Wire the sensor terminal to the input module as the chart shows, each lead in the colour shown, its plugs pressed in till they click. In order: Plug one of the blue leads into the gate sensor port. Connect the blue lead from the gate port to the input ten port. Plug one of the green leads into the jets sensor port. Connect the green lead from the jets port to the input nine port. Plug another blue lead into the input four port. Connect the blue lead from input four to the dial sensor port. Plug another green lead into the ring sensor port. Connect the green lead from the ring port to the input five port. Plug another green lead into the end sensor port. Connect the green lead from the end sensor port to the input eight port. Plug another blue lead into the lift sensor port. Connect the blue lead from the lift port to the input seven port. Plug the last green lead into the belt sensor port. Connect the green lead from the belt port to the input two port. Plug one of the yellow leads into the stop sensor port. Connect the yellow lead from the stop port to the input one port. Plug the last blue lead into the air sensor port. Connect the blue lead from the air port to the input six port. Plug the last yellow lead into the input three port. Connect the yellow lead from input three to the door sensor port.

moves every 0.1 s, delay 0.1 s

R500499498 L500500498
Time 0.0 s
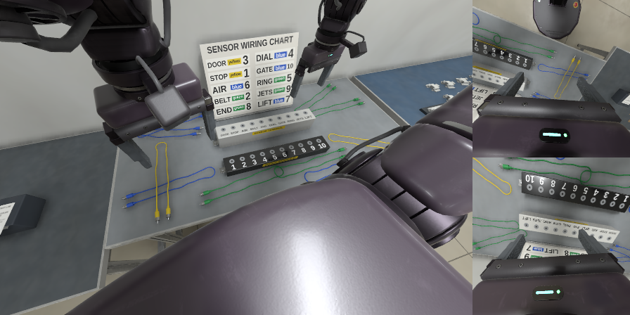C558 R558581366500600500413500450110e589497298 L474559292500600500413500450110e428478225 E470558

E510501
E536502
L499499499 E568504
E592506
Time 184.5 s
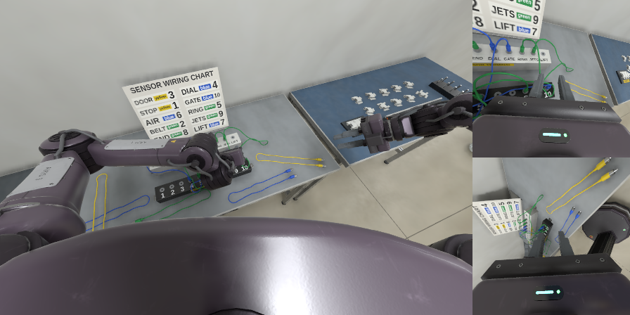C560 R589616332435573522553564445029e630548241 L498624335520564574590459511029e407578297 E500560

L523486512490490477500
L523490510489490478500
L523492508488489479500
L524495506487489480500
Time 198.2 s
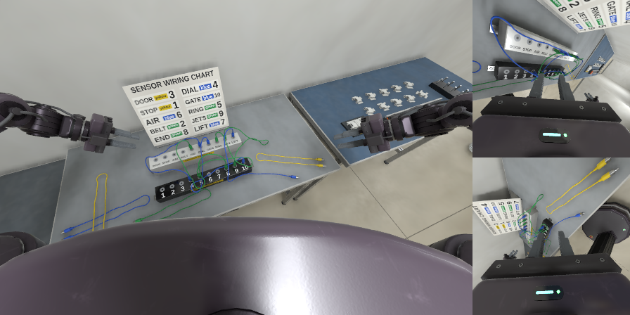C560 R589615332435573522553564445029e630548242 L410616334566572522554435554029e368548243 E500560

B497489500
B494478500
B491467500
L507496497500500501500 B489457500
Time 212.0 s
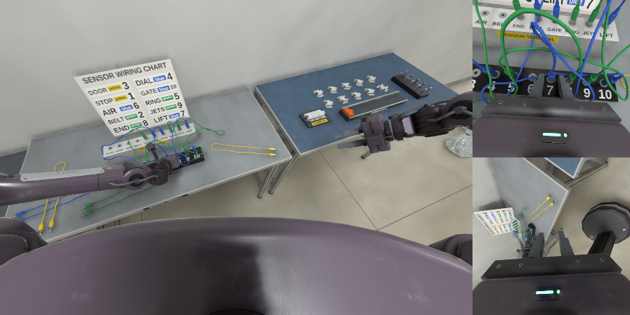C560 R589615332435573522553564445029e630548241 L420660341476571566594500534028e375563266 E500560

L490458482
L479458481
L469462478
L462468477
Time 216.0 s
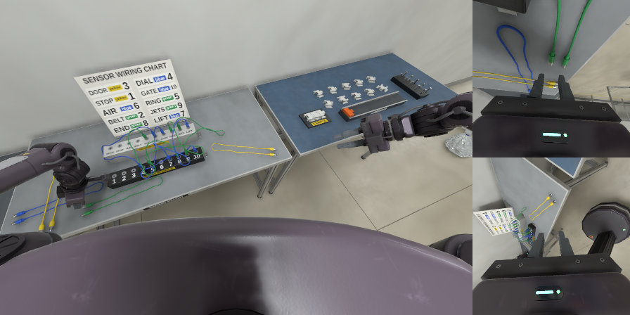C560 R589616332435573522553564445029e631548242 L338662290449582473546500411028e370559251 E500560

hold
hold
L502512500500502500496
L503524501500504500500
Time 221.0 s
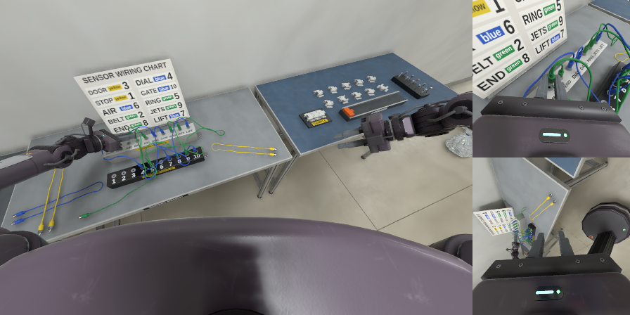C560 R589615332435573522554564445029e631548241 L379647366541557571586500450012e371559258 E500560

hold
hold
hold
hold
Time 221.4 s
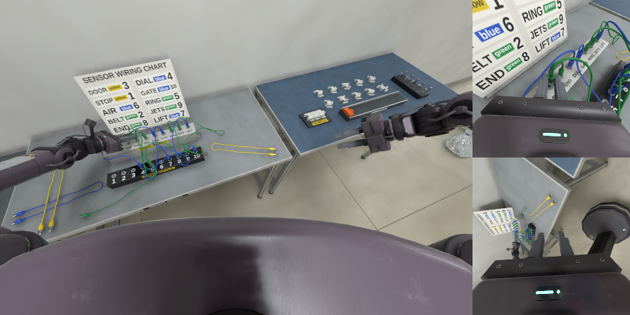C560 R589615332435573522553564445029e630548241 L379648366541557571586500450012e371559258 E500560

hold
hold
L500504500
L499509500
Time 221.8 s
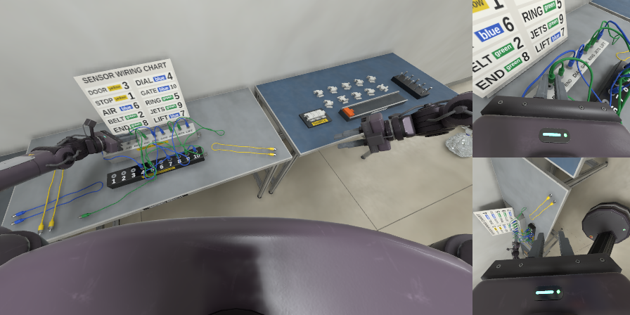C560 R589615332435573522553564445029e631548241 L379648366541557571586500450012e371559258 E500560

L499508500
L500506500
L500506499
L500507499
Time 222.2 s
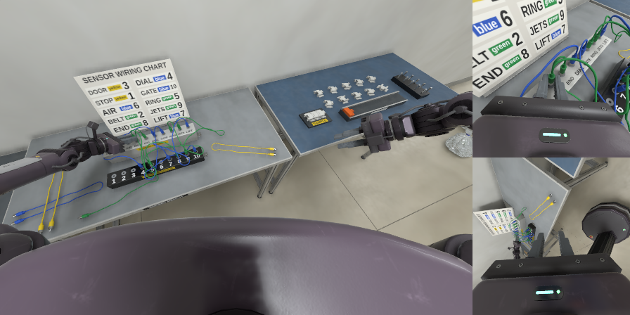C560 R589615332435573522553564445029e630548242 L378652366542557571586500450012e372561260 E500560

L499509498
L499511497
L498512497
L498514496
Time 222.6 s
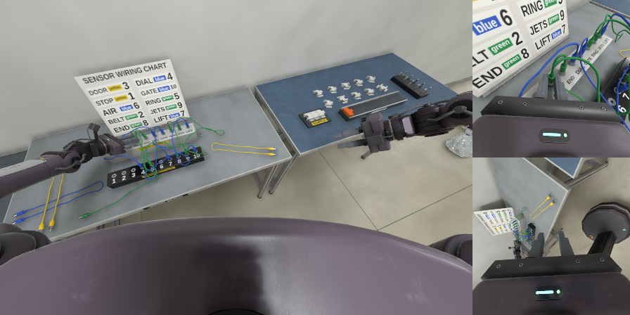C560 R589615333435573522553565445029e630548242 L378653367542555572586501450012e372563262 E500560

L498513496
hold
L499507497
L500502498
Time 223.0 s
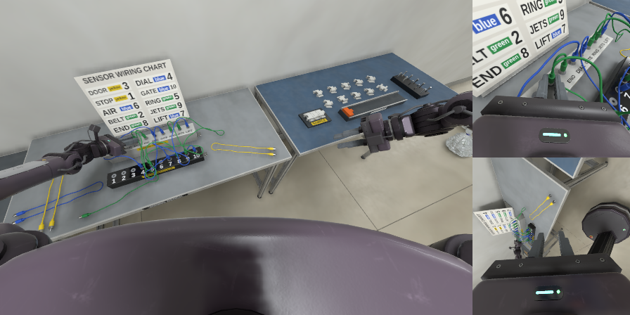C560 R589615333435573522553565445029e630548243 L378654366542555572586501450012e372564262 E500560

L500501499497500501500
hold
hold
hold
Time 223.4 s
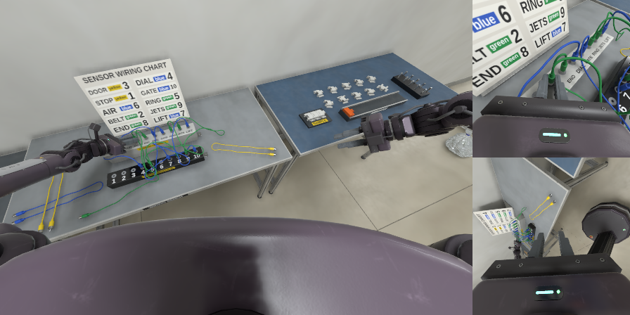C560 R589615332435573522553564445029e630548242 L378653366542557571586500449012e373563261 E500560

L500501498499500500516
hold
hold
hold
L500500499500500501500
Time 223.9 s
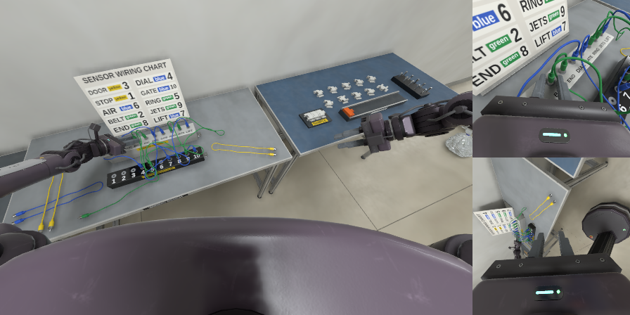C560 R589615332435573522553564445029e630548242 L378654366542557571586500450028e373562261 E500560

hold
L499497497
L494487489
L489476481
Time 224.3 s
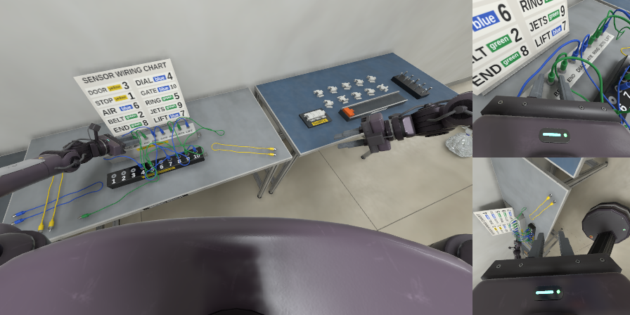C560 R589615332435573522553564445029e630548241 L378653365541558571586500449028e373562260 E500560

L486464478
L484456478
L478456475
L473460471
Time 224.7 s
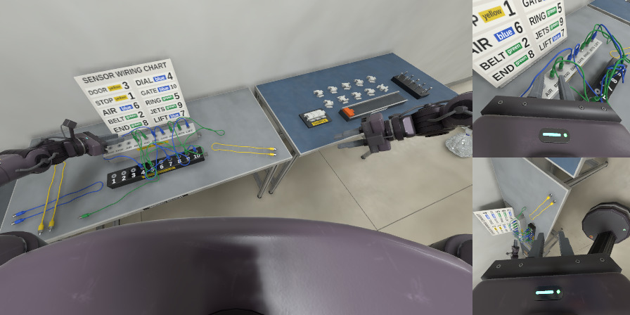C560 R589615332435573522553564445029e631548241 L371637356541558571586501450028e369553248 E500560

L469465467
L466470463
L464475460
L464479458
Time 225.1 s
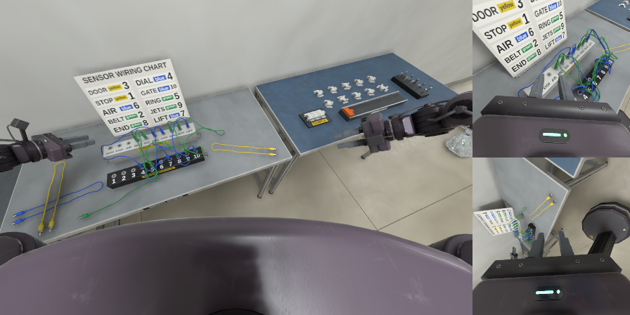C560 R589615332435573522553564445029e631548242 L356622341541558571586501450028e368546233 E500560

L465483456498501504500
L467487455495501508500
L471492454491502514500
L474496454488504519500
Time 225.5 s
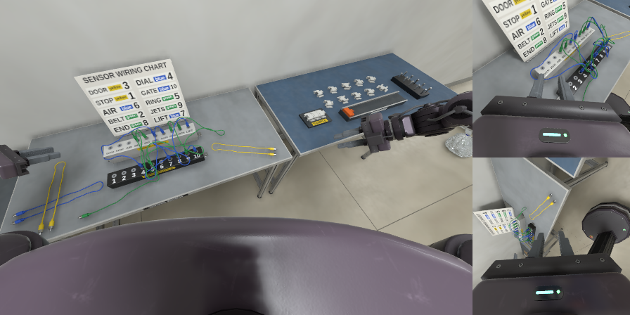C560 R589615333435573522554564445029e631548242 L341616321536565567586505449028e370540223 E500560

L481500458486505521500e507472494
L487504463484506521500e506477497
L492507468483506521500e506478501
L496510472483507520500
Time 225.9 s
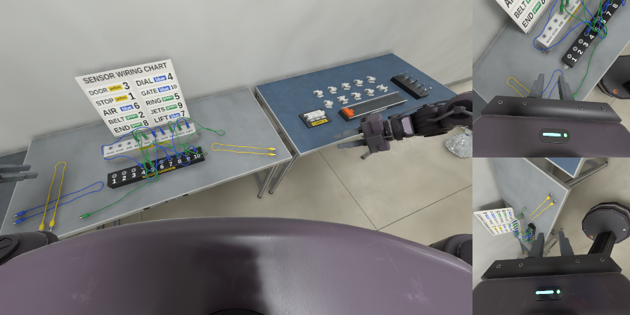C560 R589615333435573522553564445029e631548242 L332618303513588545576520438028e374525219 E500560

L499513474482507519500
L502515476481507518500
L505517478481508518500
L507521480480508517500
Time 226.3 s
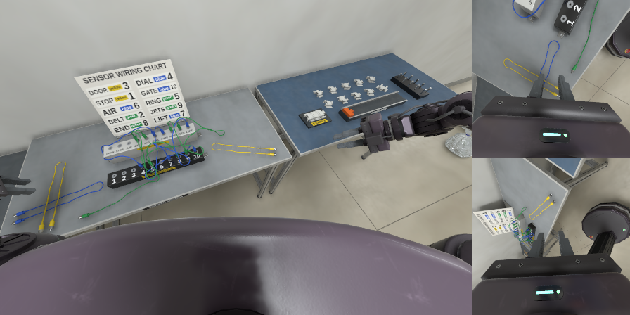C560 R589615333435573522553564445029e631548242 L332623293493597522563521426028e375520222 E500560

L510526482479507516500
L513532484479507514500
L514540486480507512500
L514546489482506511500
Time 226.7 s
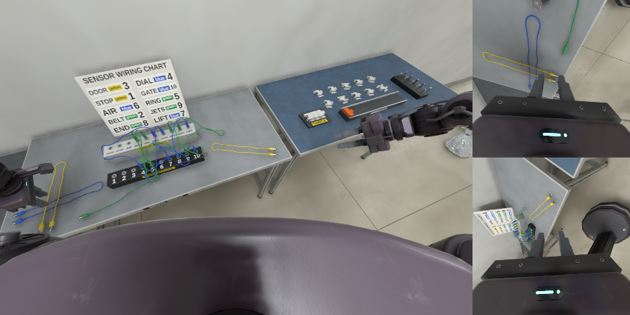C560 R589615333435573522553564445029e630548242 L338639285469595490549507413028e371526235 E500560

L511544492489504507500
L506537495495501503500
L503521497498500501500
hold
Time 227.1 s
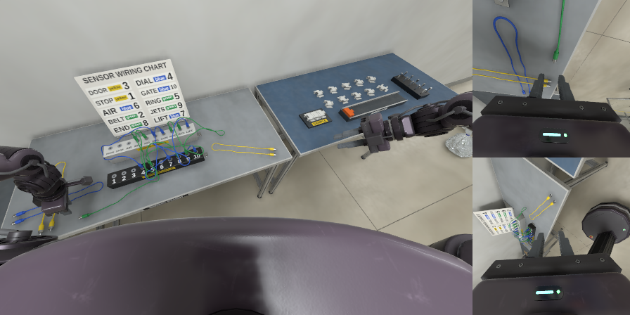C560 R589615332435573522554564445029e631548242 L341654283462591481545500411028e368542241 E500560

hold
hold
L499513497500503500496
L497527494500505500500
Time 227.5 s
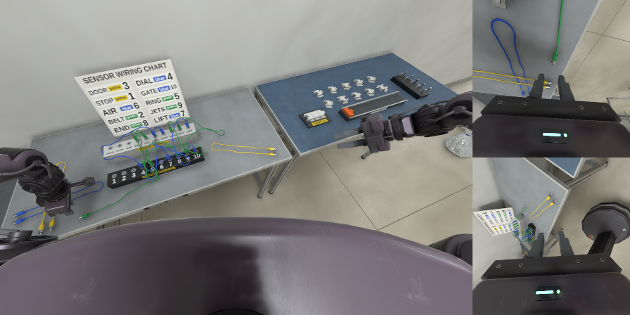C560 R589615332435573522553564445029e630548242 L341655283462591481545500411028e368542241 E500560

L497532492501505500500
L497529493501505500500
L499521495500504500500
L500512499
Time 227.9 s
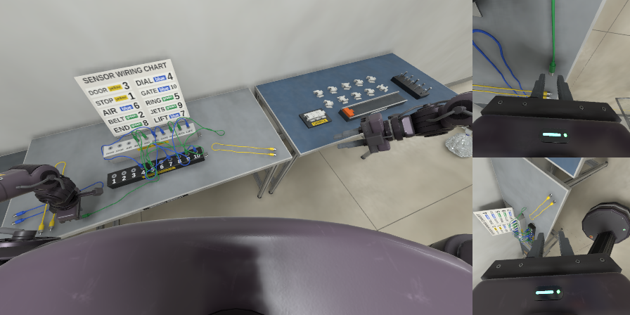C560 R589615332435573522554564445029e631548242 L340668280461591484538500407024e368548242 E500560

L501509499
L501508499
L501508499
L500507499
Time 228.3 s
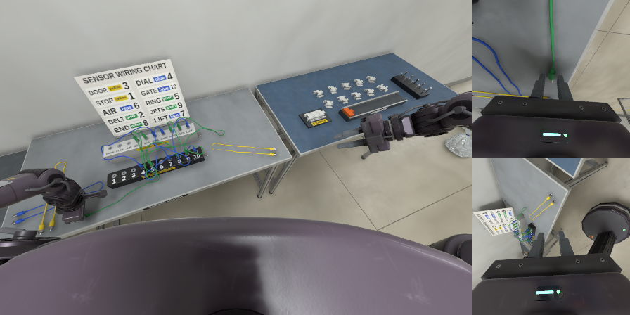C560 R589615332435573522553564445029e630548242 L340673280461591484537500407024e368552242 E500560

L500505499
hold
L500500499
L500500499500500500476
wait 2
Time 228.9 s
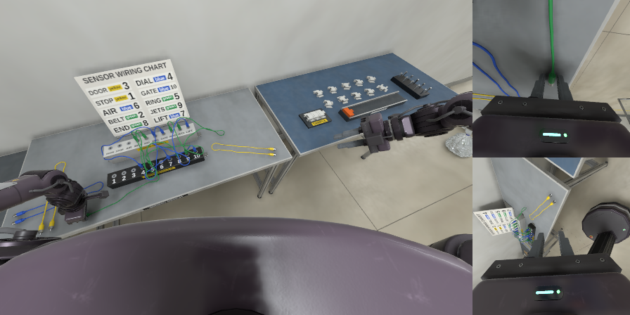C560 R589615332435573522553564445029e630548242 L339675280461591484537500407024e368554243 E500560

hold
hold
hold
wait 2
L499484498
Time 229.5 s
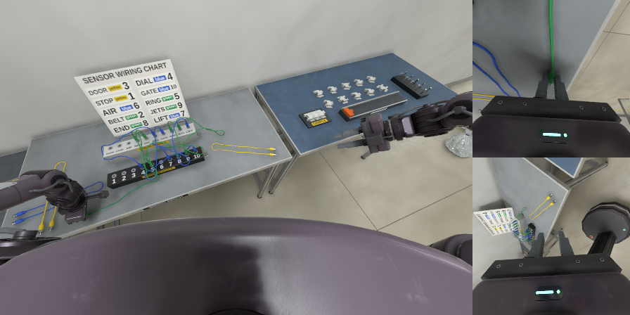C560 R589615332435573522553564445029e630548242 L340675281461591484537500407013e368554243 E500560

L498466499501499500500
L494453501503498501500
L490447501506496501500e503455489
L487445504512492502500e508448485
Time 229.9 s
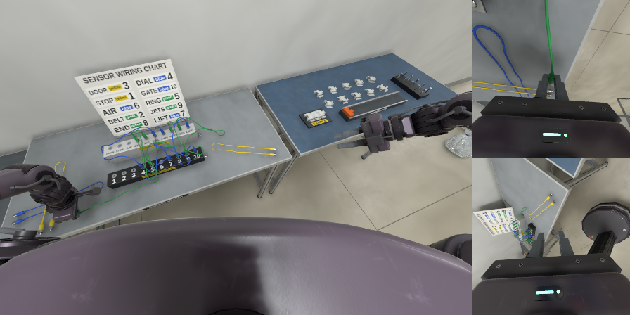C560 R589615332435573522554564445029e631548242 L338662281460591486538502408013e368543241 E500560

L486449506518489502500e512450483
L488458507520487502500
L490466510522486501500
L494474512523486500500
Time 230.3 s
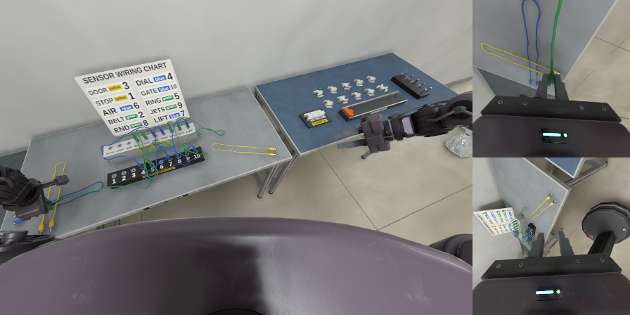C560 R589615332435573522553564445029e630548242 L332638284458591504554528421013e374518231 E500560

L497479514523486499500
L501484514523486498500
L504487514523487497500
L506490515523487495500
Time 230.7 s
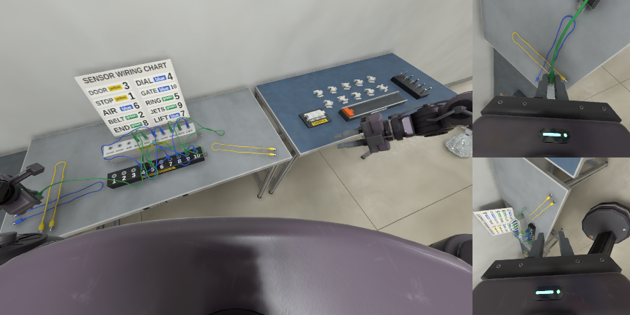C560 R589615333435573522553564445029e631548242 L331631290457587523568548444013e377514225 E500560

L508493516523488494500
L512496518523488493500
L514497519523489492500
L518500520523490491500e496514490
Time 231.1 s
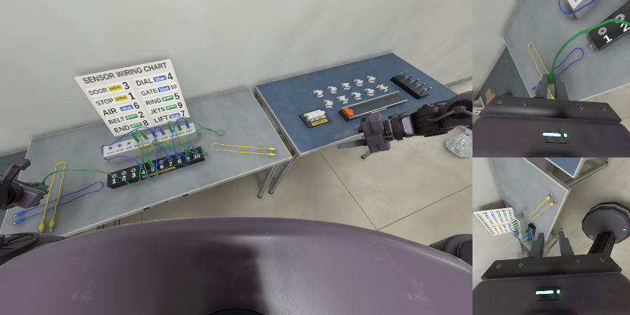C560 R589615333435573522553564445029e630548242 L336627299458578547582555482013e378516218 E500560

L520503520523490490500
L523506521523490488500
L525508522522491488500
L529512524522492487500
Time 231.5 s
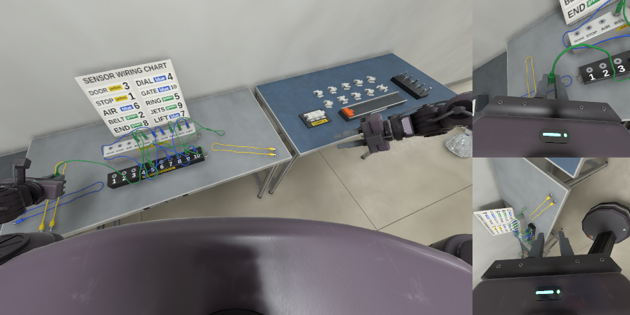C560 R589616333435573522553564445029e630548242 L344629307461567564590543509013e376522217 E500560

L533517526522493486500
L535523526520495486500
L536529526519496487500
L532533522515497490500
